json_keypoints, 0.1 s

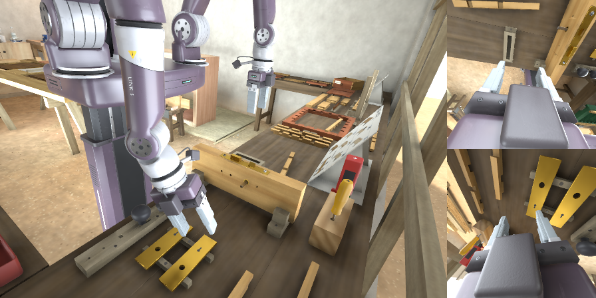R 418 -188 117, 36 21 -91, -86 -30 -41, 60. L 321 240 277, 1 0 -100, -1 -100 0, 68. Base. Camera 655 -482 504, -48 75 -45, 82 56 7
{"right": {"points": [375.1, -214.0, 226.4, 452.7, -176.4, 133.9, 384.1, -200.4, 101.0]}, "left": {"points": [319.7, 239.5, 397.5, 320.8, 195.9, 277.3, 321.8, 284.0, 277.7]}, "base": [0.0, 0.0, 0.000]}

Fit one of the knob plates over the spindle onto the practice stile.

{"right": {"points": [362.0, -213.1, 230.5, 432.7, -191.2, 128.0, 358.6, -208.6, 104.1]}, "left": {"points": [319.8, 239.4, 397.5, 320.8, 195.8, 277.4, 321.9, 283.8, 277.7]}}
